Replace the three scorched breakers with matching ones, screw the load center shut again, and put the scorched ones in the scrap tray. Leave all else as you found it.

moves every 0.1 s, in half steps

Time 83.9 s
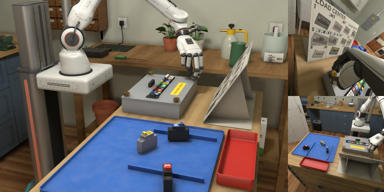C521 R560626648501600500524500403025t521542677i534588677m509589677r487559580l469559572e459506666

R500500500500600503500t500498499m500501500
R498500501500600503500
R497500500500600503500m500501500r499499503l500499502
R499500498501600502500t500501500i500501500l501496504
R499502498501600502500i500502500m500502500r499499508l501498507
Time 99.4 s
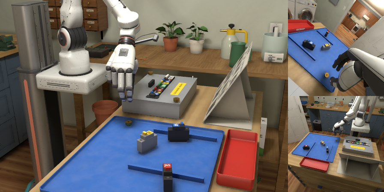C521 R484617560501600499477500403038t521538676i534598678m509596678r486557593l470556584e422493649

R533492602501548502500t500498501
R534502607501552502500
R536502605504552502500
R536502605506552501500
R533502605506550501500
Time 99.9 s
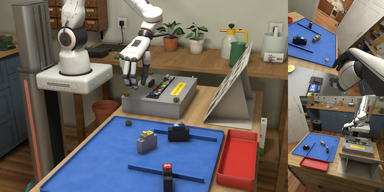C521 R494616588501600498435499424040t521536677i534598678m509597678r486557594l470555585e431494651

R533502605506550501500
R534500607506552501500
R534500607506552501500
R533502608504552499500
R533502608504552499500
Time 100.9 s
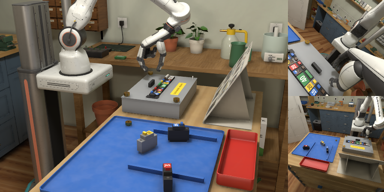C521 R509616647500600498401500512040t521536677i534597678m509597678r486557594l470555585e452502656

R489500606504548499500
R489504596504544499500
R493516563506530498500
R494526531506514498500
R495520509
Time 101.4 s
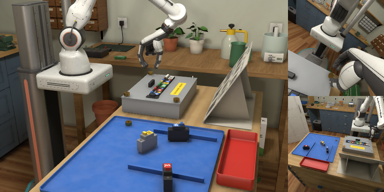C521 R507620667500600498410501543040t521536677i534597678m509597678r486557594l470555585e451501659

R497508503
hold
hold
hold
hold
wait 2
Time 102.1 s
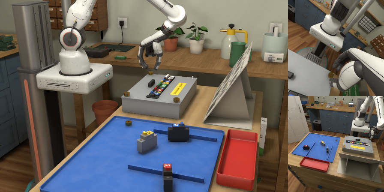C521 R507621667501600500410500543040t521536677i534597678m509597678r486557594l470555585e451502659

R500510497500502500500t500503499i500499499m500498499
R501520494t500507499i500497500m500496499r500500498l501500498
R501526494t500502500i500499500m500499500r499500500l501500500
R497526497t500505499i500498500m500498499r500500498l500500499
R497524500t500497500i500499500m500501500r500500501l500500501
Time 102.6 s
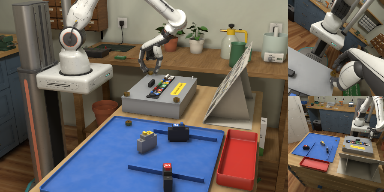C521 R508625667500600500410500544034t521540676i534596678m509594678r486557593l470555584e454503659

R497516500
R499508498
Rt500496501
hold
Rt500494502
Rt500497501i500498500m500498500
R499500498t500499501m500499500
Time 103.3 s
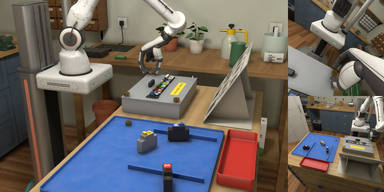C521 R508628667501600500410501544032t522541676i534594678m509595677r486557593l470555584e455503659

R499498498t501507499i499495499m500496499r500501496l500501497
Rt501514497i499493498m500493498r500500496l501501496
R499498498501492502500t501518495i499491498m500491497r500500496
R496498498501456502500i499493498m500492498r500500496l501501496
R494498499500420500500t501512496i499493498r500500496
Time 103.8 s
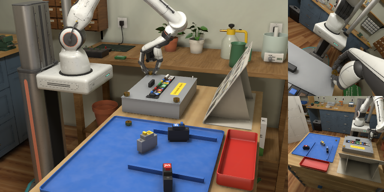C521 R508628667500600501407500538018t522549675i533588677m509589676r486557589l470556581e456504660

R496498501499402498500t501513497i499494499r500501496l500501497
R497498500497398500500t501514496r500501496l500501497
R497498497497398500500m499494498r500501496l500501497
R497498497497398500500t501516495i500494498m499493498r499501496l500501497
R496498495497398500500r499501497l500501497
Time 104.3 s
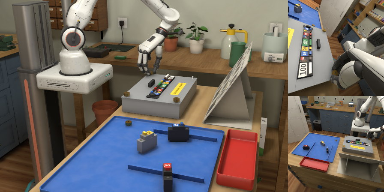C521 R508628667501600501420501440017t521548675i533586677m508587676r486558582l469558575e450502670

R496498495497400500500
R498498494497398500500t502517495i499495499r500502498
R498500494497398500500
R498500494499400498500
R498500494499406498500i499497499m500496499r499501499
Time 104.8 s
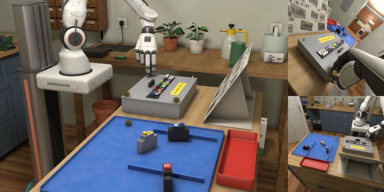C521 R508628668500600501494501400017t521546676i533584677m508585676r486560580l469559573e431494669

R498500494499442498500t502517495
R498500494499480498500
R499502493499498498500t501519494
hold
hold
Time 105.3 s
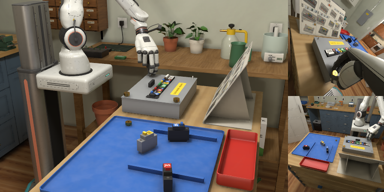C521 R507627668500600500530500405017t523546676i533584677m508585676r485561580l469559573e424493666

R499500493t500510497i500498499m500498499
R499500493500508500500t500499500i500499500m500499500
R501500494500544500500i500501500m500501500
R501500494500582500500t500499500i500502500m500502500
R500502497500598500500t500500499i500503500m500503500
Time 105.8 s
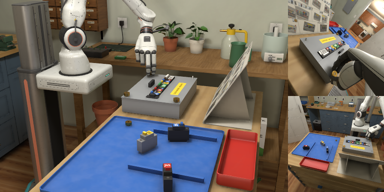C521 R507627667500600500489500401022t522543676i533585677m508586677r485561580l469559573e431495669

R500500497500600500500t501500500
R499500498500600500500
R500500500501602502500t501501500
R500500500501602502500i500502500m500502500r500499502l501498503
R499500498503600500500t499499500i500503501m500503501r500499505l501497504
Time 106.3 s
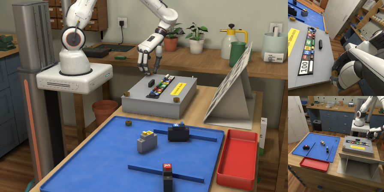C521 R508628667500600499419500442024t523543676i533587677m508588677r485560580l469559573e451502670

R499500498503602500500r501499505l500497504
R499498498503602500500i501502501m501502501r501499504l501497504
R499498498502602499500l501499503
R497498500502594499500t500501500i501499500m501498500r500498509l501500507
R497498500503564500500t500503500i500496500m500495500
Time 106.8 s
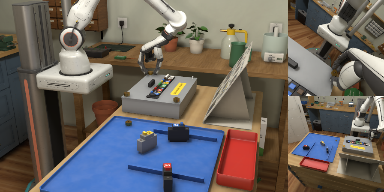C521 R508628667500600499404501530027t521542676i534590678m509591678r486558588l470555580e456504661

R499498498503532500500
R499498498503512500500t500503500i500496500m500495500
Rt500503501i500501500m500501500
Rt500499501m500501500
Rt500502499i499498499m500497499r500500499
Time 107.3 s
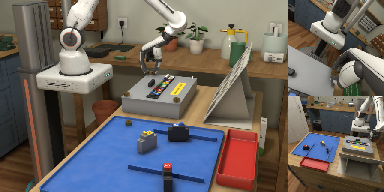C521 R508627667500600500410500543022t522545677i534588678m509588678r486557594l470556584e455504659

R497500500500494500500t500506498i499494499m500494498r500500496l501501497
R497500500502458499500t501510496i499493498m500493497l501501496
R499498498502418499500t501510497r500500496
R499498498499402498500t501510497i499494498r500500496l501501496
R500498497497398500500m499495499r500500496
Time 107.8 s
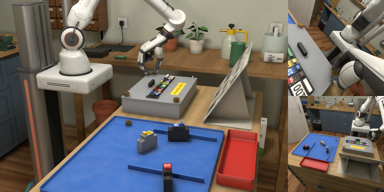C521 R507628667501600501401501485018t522546676i533586677m509585677r486557588l470557579e455504664

R500498497497398500500r500501496l500501497
R500498497497398500500r499501496l500500497
R499498496497398500500
R499498496497398500500r499501496l500501497
R500498497499400498500
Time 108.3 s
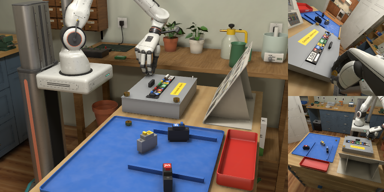C521 R507628667500600501448501415018t521545676i533585677m508584677r486558583l470558575e444499671

R500498497499400498500
R499498496499398498500t501512497i500496499r500502498l500501498
R499500496499408498500t501509498i500498500m500498499
R499500496499442498500t500503499i500500501m500499500r500501500l501500500
R499498496500488497500t499500500i500502500m500501500r500499501l500499501
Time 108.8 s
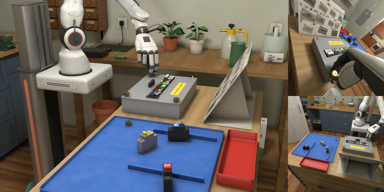C521 R507627667500600500529500404019t523544676i533584678m508583677r486560580l469559573e424493666

R500500497500540497500t498499500i500502500m500502501
R500500497499582498500t498499500i500503500m500503500
R500500497498600501500t499499500i500503500m500503500
R499500498501602502500i500503500
R499500498501604502500
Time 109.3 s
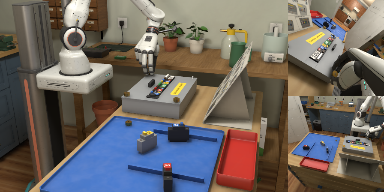C521 R508627667501600500455500411025t521542676i533588677m508588678r486559581l468558574e440497671

R497500500501602502500t500501500
R497502500501602502500
R497500500501602502500
R497500500503604500500
R497498500503602500500
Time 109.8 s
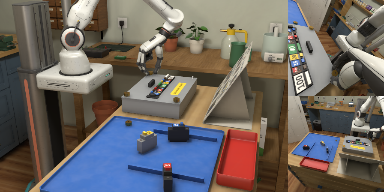C521 R508628667501600499401501485024t521543676i533589677m508588678r486559581l468558574e455504667

R497498500503602500500
R498498501503596500500t501502500i500499501m501498500r500498513l502497511
R499498498503566500500t501504500i500497501m501500500
R499498498503532500500t501504500i500496500l501498509
R497498500503512500500t501504501i500498500r500501503
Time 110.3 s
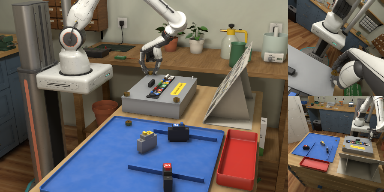C521 R508628667500600499409500542020t521546676i534587678m509588678r486557594l470555584e456504659

Rt500504501
Rt501503499i500497499m500497499r500501499l500500499
Rt501507497i499494498m500495498r500500496l501501497
R497500500500494500500t501511496i499492498m500494498l501501496
R497498500502458499500t501507498i499495499m500497499r500500496l501501496
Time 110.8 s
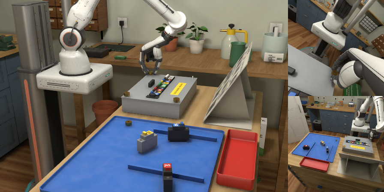C521 R508628667500600500409500541017t521548676i534586678m509586677r486557591l470556582e455504659

R499498498502420499500t501507498i499495499m500497499r500500496l501501496
R499498498500400500500t501508498i499495498r500500496
R499498498497398500500t501509497i499494498m500496499r500501496l500501497
R499498498497400500500t501511497r500501496l500501497
R499498498497398500500r499501496l500501497
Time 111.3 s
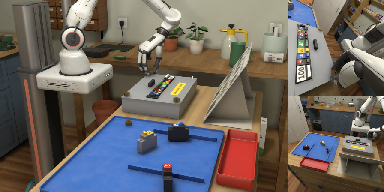C521 R507628667500600501410501457017t521547676i534585678m509586677r486558585l470558577e453503668

R499498496497400500500r499501496l500501497
R499498496499400498500t502512497r499501497l500501497
R499498496499400498500r500501497
R499498496499400498500
R499500496499402498500r500502499l500500499
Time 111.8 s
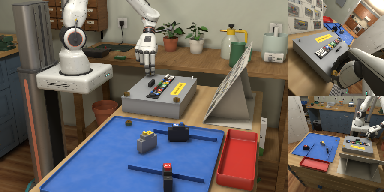C521 R507627667499600501494501400017t520546677i533583678m509585677r486559580l469559573e435496670

R499500496499408498500t502510497i500497499m500498499
R499500496499442498500t501503499i500499500m500499500r499500500
R501500494500486497500t499500500i500501500m500501500r500499500l500500501
R502498496500542497500t499499500i500502500m500502500
R500498497499584498500t499499500i500503500m500503500
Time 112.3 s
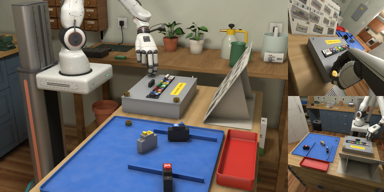C521 R507627667500600501509501400021t519543677i534585677m509586677r486559580l468559573e426493667

R500502497498600501500t500499499i500503500m500504500l501500500
R500502497500604500500t501498499i500505500m500505500r500499502l501499501
R499500498500604500500t502498499i500505500r500497504l500499502
R497500500501604502500t502499500r500498508l501496505
R497502500501604502500m500501501l501498508
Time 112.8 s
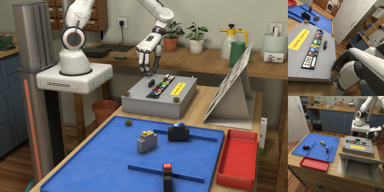C521 R508627667501600499432500427029t521541676i534591678m509591677r486556584l469557575e447500671

R499500498503602500500l501499505
R497500500503602500500i500501500r500500503l501500503
R497498500503604500500r500500503l501500502
R497498500503602500500r500500503
R497498500503596500500t500502501i500499501m500497500r500501504l500500503
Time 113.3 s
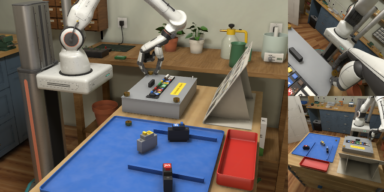C521 R508628667500600499402501521030t521541676i534592678m509592678r486557591l470556582e456504663

R497496500503566500500t500504501i500493501m500495500
R499498498503534500500t500504500i500496500m500495500
R498498501t500506500i500493500m500494500
R498498501503504500500t500503499i500497499m500498499
Rt501506498i499495499m500497498r500500498l501500499
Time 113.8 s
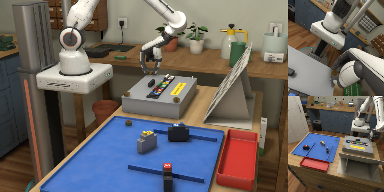C521 R507627667500600500410500543019t521546677i534586678m509586678r486557594l469556584e455504659

Rt501510497i499494498m500496498r500500496l501501496
Rt501508498i499496499m500497499
R499498498i499495498m500497499r500500496l501501496
R499498498499478498500t500507498r500500496l501501497
R499498498500436497500r500500496l501501497
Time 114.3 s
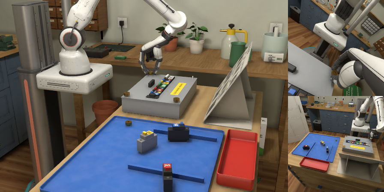C521 R508628667500600500405500531017t521548676i534586678m509586678r486557587l470557579e456504659

R499498498500408500500t501508498i499494498m500496498r500501496l500501497
R499498498498400501500t501509497r499501496l500500497
R499498498497398500500t501511497i499493498m500495498r499501496l500500497
R499498496499398498500r499501496l500501497
R499498496497398500500l500501497
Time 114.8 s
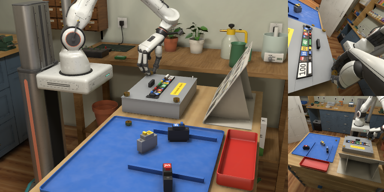C521 R507628667500600502420501440016t520547676i534584677m509586677r486558582l469558574e451502669

R499498496497398500500t503511497i499495499r500502498l500501498
R499498496497400500500
R499498496499400498500
R502498496499398498500r499502499
R502498496499398498500
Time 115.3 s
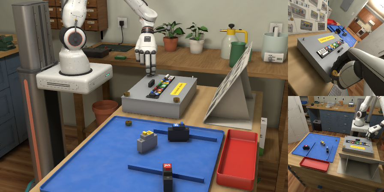C521 R507627667499600501494501400017t520546676i534583678m509584677r486560580l469559573e433495669

R500498497499422498500t502507498i500499499m500499499r500500499
R500498497500464497500t500501500i500501500m500501500r501499500
R502498496500514497500t499500500i500501500m500502500
R502498496499564498500t499499500i500502500m500502500
R502500496499594498500t500499499i500503500m500503500
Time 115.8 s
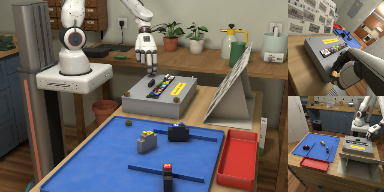C521 R507627667501600500500500400022t519543677i534585677m509586677r486560580l469559572e429494668

R500502497500602500500t501499499i500503500m500503500
R499502498501602502500t501498499i500504500m500504500
R497500500501602502500
R497500500501602502500t501499500i500504500r499500505l501498505
R497500497501602502500t501500501m500501501r499498505l500498505
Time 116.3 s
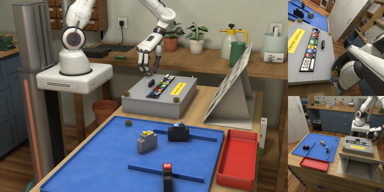C521 R508627667501600500425501434028t520541676i534589677m509591677r486560581l469559573e449501670

R499500498501602502500m500501501r500498510l501497508
R497500500503602500500t501500501r500498507
R497498500503600500500r500499506l500500504
R497498500503602500500l500500502
R497498500503584500500t501506500i500496501m500495500r500500503l501500503
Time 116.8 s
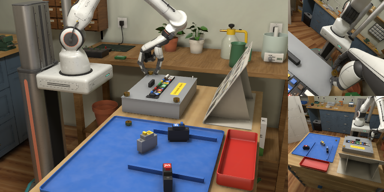C521 R508627667500600499405501530029t520541677i534591678m509591678r486557592l469556582e456504662

R497498500503548500500i500492501
R497498500503520500500t501506500i500496500m500495500
Rt500502500i500498500m500499500l500500501
Rt500504499i499498499m500498499r500500499
Rt501508497i499495498m500496498r500500496l500500497
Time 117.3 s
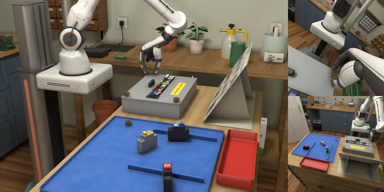C521 R508627667500600500410500543020t521547677i534587679m509588678r486557594l470556584e455504659

Rl501501496
R497498500502478499500t501508498i499494498m500495498r500500496
R497498500502436499500r500500496l501501496
R497498500500408500500t500509498m500495498r500500496
R499498498497400500500t501511497i499494499m500495498r500501496l500501497
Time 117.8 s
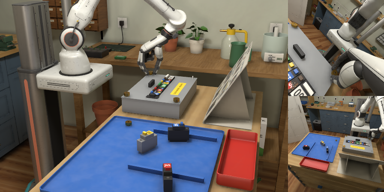C521 R507628667500600501400501494017t521547676i534585678m509586678r486557586l470557578e456504663

R499498498497400500500t501512497m499494498r500501496l500501497
R499498498497398500500r500501496l500501497
R499498496497398500500r499501496l500501497
R499498496497400500500
R499498496497398500500r499502497l500501498
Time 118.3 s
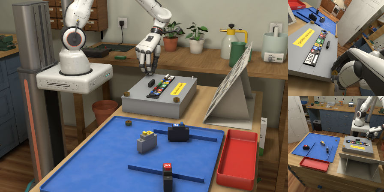C521 R507627667500600501448501415016t520547677i534584678m508585678r486559581l469559574e445500671

R499498496499398498500
R499498496499400498500
R501498494499400498500
R499498496499422498500t501507498i500499499m500498499
R499498496499462498500t500501500i500501500m500501500
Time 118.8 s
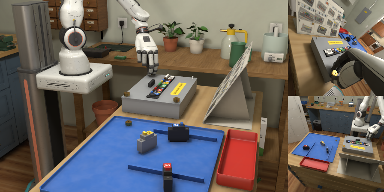C521 R507627667500600500529500404017t521545677i534583678m508584677r485560580l469559573e425493666

R502500496499514498500t499500500i500501500m500502500
R502500496499566498500t499499499i500502500m500503500
R500500497500596500500t500499499i500503500m500503500
R500500497500602500500t501499499i500504500m500503500
R499500498500604500500t502497500i500506500m500504500r500500504l501498503
